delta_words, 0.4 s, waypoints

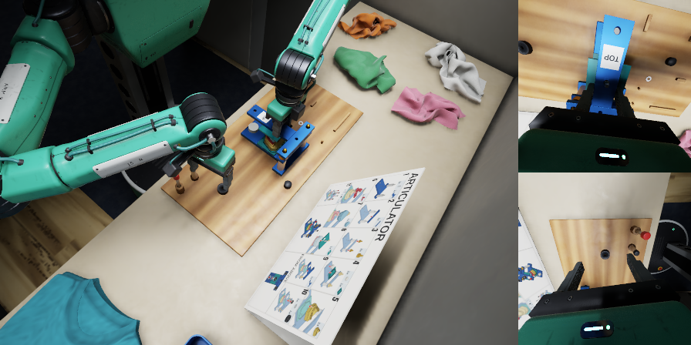R -68 661 362, 0 100 -1, -87 0 49, 83. L 113 689 536, 0 100 1, 63 -1 78, 39. Base. Camera 1612, 6 87 49, 100 -7 0

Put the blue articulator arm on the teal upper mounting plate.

R right 0 L down 2 tipaway 0 open 15 B500500500
